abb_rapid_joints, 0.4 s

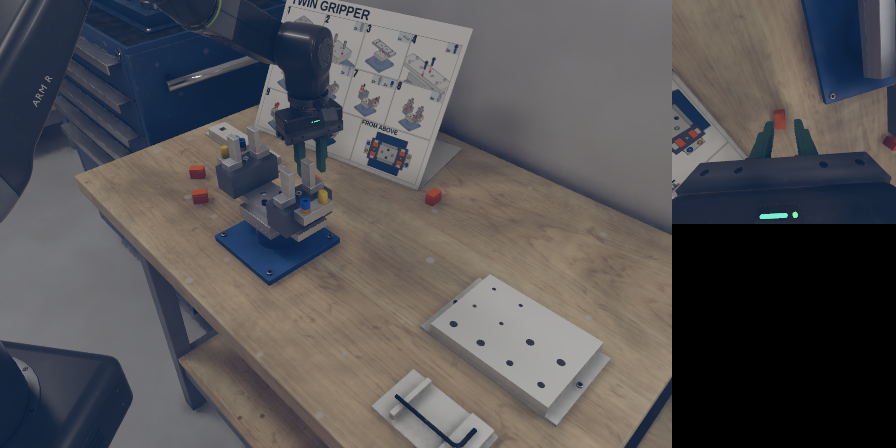R joints 17 64 60 0 57 124, 651 -251 848, 0 0 -100, -63 78 0, 29. Torso joints 494. Base. Camera -166 -437 1386, 77 13 -63, 16 -99 -1
MoveAbsJ [17.2,63.5,59.6,-0.2,56.8,124.1], vmax, fine, tool0;
g_MoveTo 28.9;
Set_torso [493.7];
Set_base [0.0,0.0,0.0];

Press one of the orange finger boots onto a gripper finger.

MoveAbsJ [17.5,66.3,58.4,-0.2,55.2,123.8], vmax, fine, tool0;
